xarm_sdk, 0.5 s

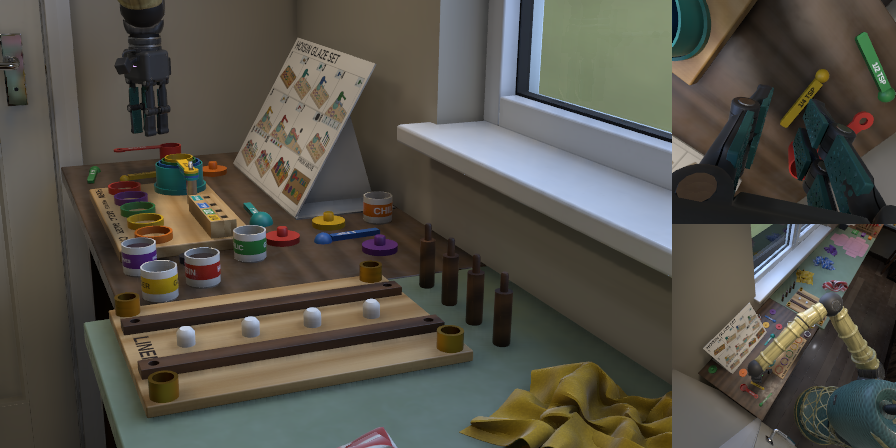R 696 70 116, -1 -1 -100, -30 95 -1, 32. Base. Camera 90 -1734 497, 47 83 -30, 87 -50 0
arm.set_servo_cartesian([696.1, 69.6, 115.7, -179.7, -0.5, -162.7])
arm.set_gripper_position(243)
base.move(0.0, 0.0, 0.0)

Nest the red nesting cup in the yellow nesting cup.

arm.set_servo_cartesian([697.6, 160.4, 102.1, -179.6, -0.3, -188.2])
